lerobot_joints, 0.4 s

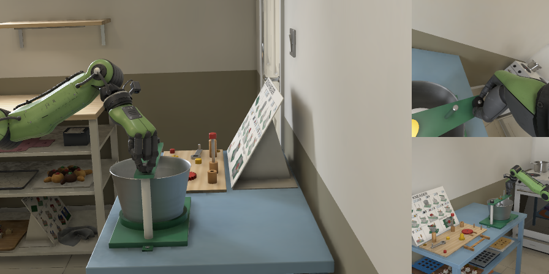R joints 46 33 72 -92 39, 615 -501 189, 0 0 -100, 53 -85 0, 10, tips 17 30 124, 15 66 125, 6 43 71, -10 40 63. Torso joints 697. Base. Camera 520 -1807 571, 17 96 -24, 98 -19 -3
{"j1.pos": 46.2, "j2.pos": 33.2, "j3.pos": 71.7, "j4.pos": -92.3, "j5.pos": 38.6, "grip.pos": 10, "thumb_x.pos": 16.8, "thumb_y.pos": 30.2, "thumb_z.pos": 123.6, "index_x.pos": 15.1, "index_y.pos": 66.5, "index_z.pos": 124.8, "middle_x.pos": 6.5, "middle_y.pos": 43.4, "middle_z.pos": 71.4, "ring_x.pos": -9.9, "ring_y.pos": 40.3, "ring_z.pos": 63.2, "t1.pos": 697.2, "forward.pos": 0.0, "left.pos": 0.0, "turn_left.pos": 0.0}

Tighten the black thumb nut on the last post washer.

{"j1.pos": 45.9, "j2.pos": 33.8, "j3.pos": 72.1, "j4.pos": -93.0, "j5.pos": 39.4, "grip.pos": 0, "thumb_x.pos": 21.9, "thumb_y.pos": 76.9, "thumb_z.pos": 95.3, "index_x.pos": 25.8, "index_y.pos": 17.3, "index_z.pos": 92.7, "middle_x.pos": 6.5, "middle_y.pos": 43.5, "middle_z.pos": 67.4, "ring_x.pos": -9.9, "ring_y.pos": 40.3, "ring_z.pos": 59.7, "t1.pos": 697.3, "forward.pos": 0.1, "left.pos": 0.0, "turn_left.pos": 0.1}
